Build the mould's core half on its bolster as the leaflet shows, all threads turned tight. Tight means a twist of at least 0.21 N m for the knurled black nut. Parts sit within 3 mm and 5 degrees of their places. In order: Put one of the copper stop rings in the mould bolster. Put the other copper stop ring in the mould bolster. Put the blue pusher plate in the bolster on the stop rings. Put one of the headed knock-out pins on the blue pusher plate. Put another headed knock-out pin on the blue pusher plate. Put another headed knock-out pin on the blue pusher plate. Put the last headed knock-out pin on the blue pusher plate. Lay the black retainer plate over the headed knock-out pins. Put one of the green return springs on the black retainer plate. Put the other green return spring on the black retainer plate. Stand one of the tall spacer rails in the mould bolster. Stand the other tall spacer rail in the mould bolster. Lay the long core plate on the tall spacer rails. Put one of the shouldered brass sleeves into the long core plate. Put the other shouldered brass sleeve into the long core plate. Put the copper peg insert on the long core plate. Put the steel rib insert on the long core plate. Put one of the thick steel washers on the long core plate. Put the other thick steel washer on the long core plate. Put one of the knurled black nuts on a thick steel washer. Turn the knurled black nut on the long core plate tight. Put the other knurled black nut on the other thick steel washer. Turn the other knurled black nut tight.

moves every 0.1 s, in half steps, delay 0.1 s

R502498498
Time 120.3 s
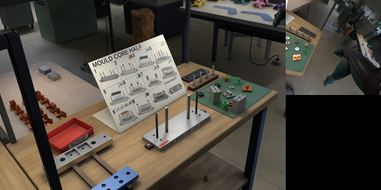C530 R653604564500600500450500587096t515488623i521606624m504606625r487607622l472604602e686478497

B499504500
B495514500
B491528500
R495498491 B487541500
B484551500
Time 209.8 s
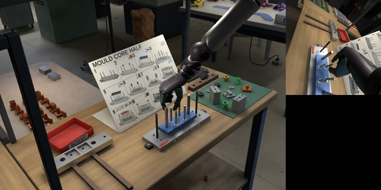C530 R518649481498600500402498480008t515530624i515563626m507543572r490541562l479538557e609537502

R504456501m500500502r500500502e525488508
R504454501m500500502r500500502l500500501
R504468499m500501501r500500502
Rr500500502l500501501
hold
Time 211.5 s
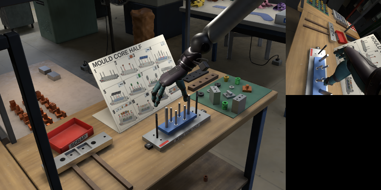C530 R518641481498600500402498480096t515488623i521605625m504605625r488601623l472598606e613534502

Rm500502500
hold
R502494500t500511502i500495501m500494500r500494500l500495503
R505480505500502500500t500516502i500488501m500488500r500488500l501491505
R509464518500506500500t500515501m500488500r500488500
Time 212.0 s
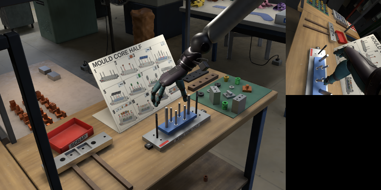C530 R518640481498600500402498480088t515496625i521599626m504601625r487600622l472599605e613534503

R522452554500514500500t500510500i500493499m500488500r500488500l501490504
R534450592500524500500t500502499i500493499m500495500r500495500l500495502
R546460624500532500500t500503500i500497500m500495500r500495500l499497501
R550474637500536500500i500496500m500496500r500497500
R553488642500538500500t500506500i500501500m500499500
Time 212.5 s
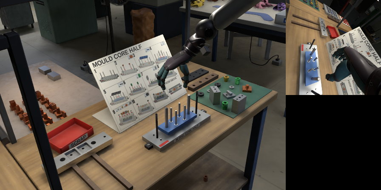C530 R525632501498600500400498498068t515506625i521589626m504589625r487589622l473588610e625528504

R553496644500538498500t500501500i500498500m500498500e556514517
R555498644500538500500t500503500e550518516
R553498644500538500500t500498500e542520515
R553500646500538500500e533518511
R553504644500538498500e524524512
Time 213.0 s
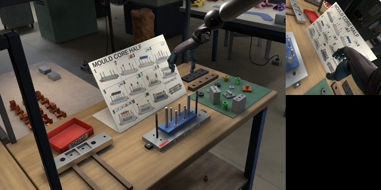C530 R537631533499600500404499527064t515508625i521587626m504587625r487588622l473587610e636531508

R553508644500538500500e518532513
R553512644502538500500e510538514
R551518641502538500500e504544513
R551526639502538498500e496554514
R550536637502536498500e486566514
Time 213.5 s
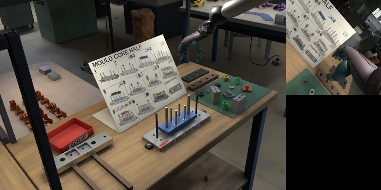C530 R549635565499600500416499554065t515507625i521587626m504587625r487588622l473587610e639540510

R548546635500536500500
R545562626500534500500
R541580616502530500500
R532602592502524500500
R523612564502518500500
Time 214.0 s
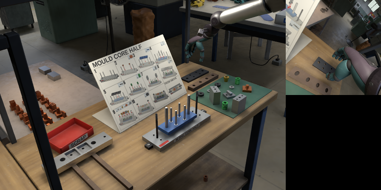C530 R559650592499600500431500573065t515507625i521587626m504587625r487588622l473587610e633562512

R515598535
R508572513
R504538501502502498500
R501516496
hold
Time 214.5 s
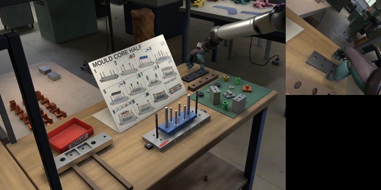C530 R561665597500600500435500576065t515507625i521587626m504587625r487588622l473587610e626578510

hold
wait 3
R498496498
hold
hold
hold
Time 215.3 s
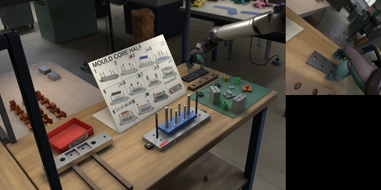C530 R560665597500600500435500576065t515507625i521587626m504587625r487588622l473587610e625578509

R503504494500500502500
R503514494
R503526494
R501534496
R503532496
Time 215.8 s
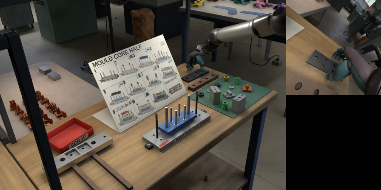C530 R560669597500600500435500576065t515507625i521587626m504587625r487588622l473587610e623582508

R503522496
R503510496
hold
R503500496
hold
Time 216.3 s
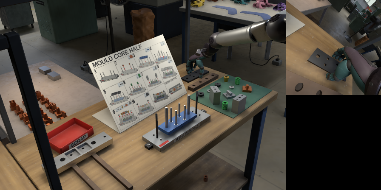C530 R560672597499600500435499576065t515507625i521587626m504587625r487588622l473587610e621585507

Rt500499500
Rt500504500i500496500m500495500r500495500l500499499
Rl500499499
Rr500495500l500500499
Rt500504500i500496500m500495500r500495500
Rt500504500i500495500m500495500r500495500l499503498
Rt500504500m500495500r500495500l499503498
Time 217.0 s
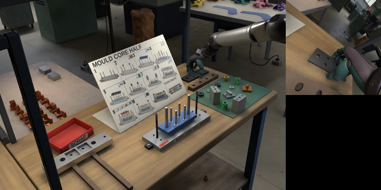C530 R560672597500600500435500576057t515510624i520582626m504581625r487581622l474583611e621585507

Rt500505500i501495500m500499500r500499500l499508498
Rt500507500i500497500m500498500r500499500
Rt502525496i500488498m500494499r500497500l499506498
Rt503541489i499480496m500489497r500495499l500501500
Rt504545486i500477495m500487497r501493499l500498501
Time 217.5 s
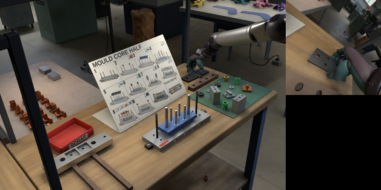C530 R560672597500600500435500576051t515513624i521579625m504579625r487579622l473589609e621585507

R503494496t504546485i500475494m501485497l500497501
R503488496i500474494l500498500
R500468498m501484496r500493499l500501500
R500444498
R500404500
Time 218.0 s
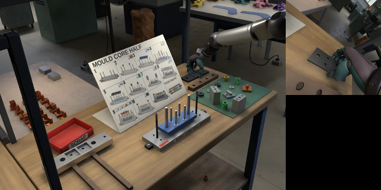C530 R560668596500600500435500576050t516514625i521579626m504579626r488578621l473586610e624581509

R504374499e547400525
R505356497e544388519
R503354492
R495360477
R489370456
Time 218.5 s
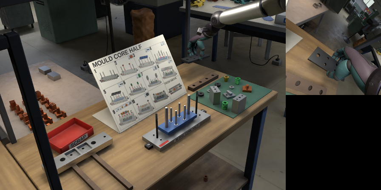C530 R560640596500600501435499576050t516514625i522579626m505579626r487575621l473587610e633556512

R481388428
R476406405e514380476
R471430388500498500500e499386467
R466446377e482388457
R465464371e463394448
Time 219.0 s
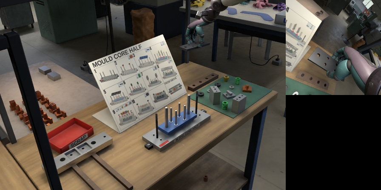C530 R553621573499600501435499576050t516514625i522579626m505579626r487575621l473587610e635528506

R463474369e450404442
R466482367
R466488367
R464492367
R464494367
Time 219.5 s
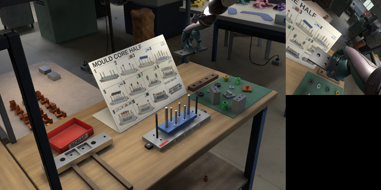C530 R545619547499600501434499576050t516514625i522579626m505579626r487575621l473587610e619507490

R464496367
R465496369
R467498374
R470498378
R470502378
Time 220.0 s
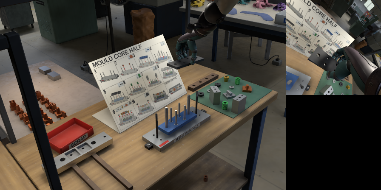C530 R536619519499600501435499576050t516514625i522579626m505579626r487575621l473587610e595498460

R470506376500498500500
R467514372t502545484m500484495r501496500
R467522372
R470540380
R474558393
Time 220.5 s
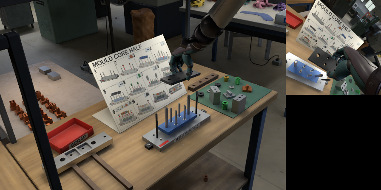C530 R528624492499600500434499575050t516514625i522579626m504579626r488575621l473587610e580503428

R482564422
R491560456e457572427
R498538484e470554457
R503518496e485530481
Re496508497
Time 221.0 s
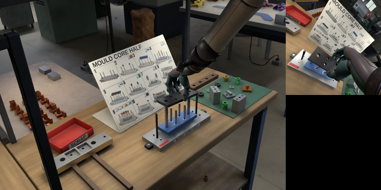C530 R525636482500600500434499575050t516514625i522579626m504579626r488575621l473587610e571516412

hold
hold
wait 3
R506496501
hold
hold
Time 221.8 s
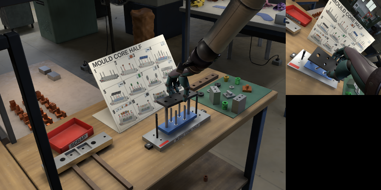C530 R525636482500600501434499575050t516514625i522579626m504579626r488575621l473587610e571517412

R504494499
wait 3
R502498500505500497500
R500500500509500493500
R500502498512500490500
R500502498512500490500
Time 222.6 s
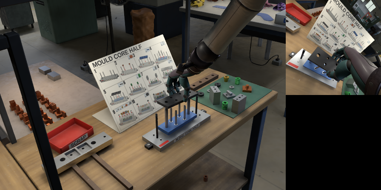C530 R525637482502600504434499575050t516514625i522579626m504579626r488575621l473587610e571518410

R502504498
R502506500
R502508498
R502508500
R504508499
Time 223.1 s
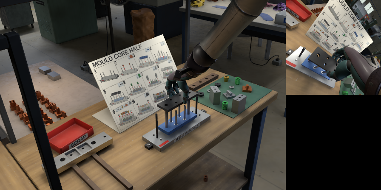C530 R525639482506599508434498575050t516514625i522579626m504579626r488575621l473587610e569520409

R504508501
R504508499
R502508498
R504506499
R504508499
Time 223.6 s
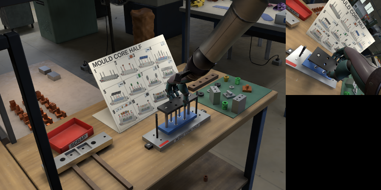C530 R525642482506600508434498575050t516514625i522579626m504579626r488575621l473587610e568524408

R504508499
R502508498
R502508498
R502508498
R502506498
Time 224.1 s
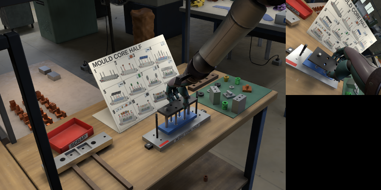C530 R525645482506600508434498575050t515514625i522579626m504579626r488575621l473587610e567527407

R502506498
R504502501
hold
hold
hold
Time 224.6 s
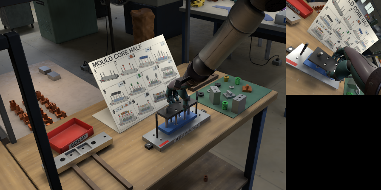C530 R525647482506600508434498575050t516514625i522579626m504579626r488575621l473587610e566529406

hold
R502506498
R502520498500500502500i498473493m500483494
R502534498
R504540501
R504542499
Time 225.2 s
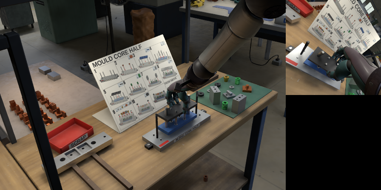C530 R525651482506600508434498575050t515514625i520579625m504579626r488575621l473587610e564536404

R504542499
R504536499
R504526499
R502512498
hold
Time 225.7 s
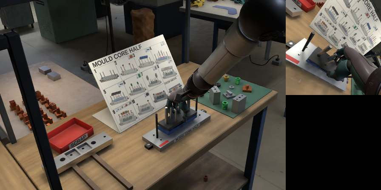C530 R525660482505600508434498575050t515514625i520579625m504579626r488575621l473587610e562545402

hold
R504502499t502535491i500480496m501487496r500497500
Rt500512498i500493499m500495499r500499500
R504500499t500499500i500501500m500501500r500501500
Rt500497500i500503500m500503500r500503500l500503499
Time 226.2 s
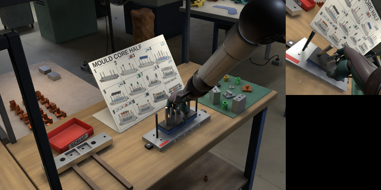C530 R525660482506600508434498575052t515513624i521580625m504580626r488575621l473587610e562545402

Rt500495500i500505500m500505500r500506500l500505498
Rt500489499i500511499m500511499r500512501l500509497
Rt500493500i500509500m500508500r500513501l499507497
R502498500t500497500i500502500m500502500r500507500l499504499
Rt500502500r500501500l499499501
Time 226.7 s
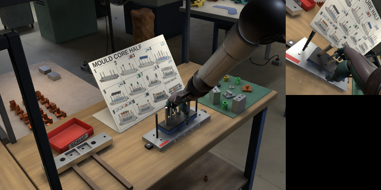C530 R525661482505600508434498575072t515504624i521590625m504590626r488589622l473593608e562545402

Rl500496501
R502494500t500502500
R502476500l500499500
R504450499l499503499
R504410499
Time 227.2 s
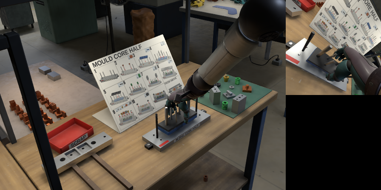C530 R525657482505600508434498575066t515506624i521587625m504587626r488587622l473586610e563541403

R502382498
R504386501
R504412501
R504450499
hold
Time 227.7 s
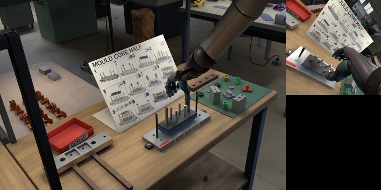C530 R526637482505600508434498575066t515506624i521587625m504587626r488587622l473587610e571518410

hold
hold
B500501500
B498507500
B495518500
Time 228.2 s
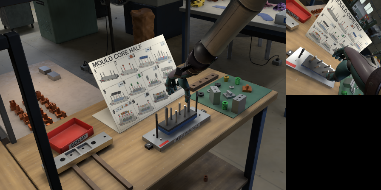C530 R525636482505600507434498575066t515506624i521587625m504587626r488587622l473587610e570517410

B492530500
B489541500
B486550500
B485555499
B485555499
